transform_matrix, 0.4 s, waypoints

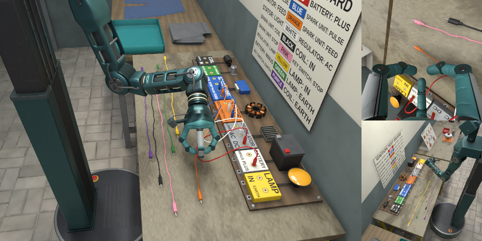R 396 -312 107, 2 -47 -88, 16 87 -46, 23, tips 0 -20 137, 18 10 136, -17 10 137. Base. Camera 233 -894 755, 13 75 -65, 99 -14 3
matrix: -0.987 0.157 0.021 0.396 0.129 0.875 -0.467 -0.312 -0.092 -0.459 -0.884 0.107; gripper: 0.023; thumb: 0.000 -0.020 0.137; index: 0.018 0.010 0.136; middle: -0.017 0.010 0.137
base: 0.000 0.000 0.000

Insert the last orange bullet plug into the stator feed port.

matrix: -1.000 0.009 -0.007 0.385 0.012 0.829 -0.560 -0.372 0.001 -0.560 -0.829 0.025; index: 0.019 0.010 0.137
